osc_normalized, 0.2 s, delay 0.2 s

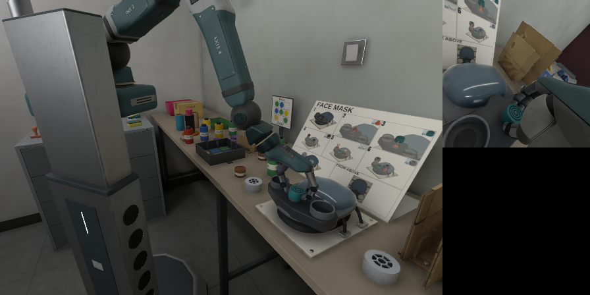R 37 -587 105, 10 -11 -99, -22 -97 8, 30, tips 15 25 122, 23 69 126, 4 70 125. Base. Camera -492 -613 420, 85 38 -36, 40 -92 -3

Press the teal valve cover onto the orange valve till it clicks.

[0.000, 0.000, 0.041, 0.000, 0.000, 0.000, 0.69, 0.000, 0.000, 0.000, 0.000, 0.000, 0.000, 0.000, 0.000, 0.000, 0.000, 0.000, 0.000]
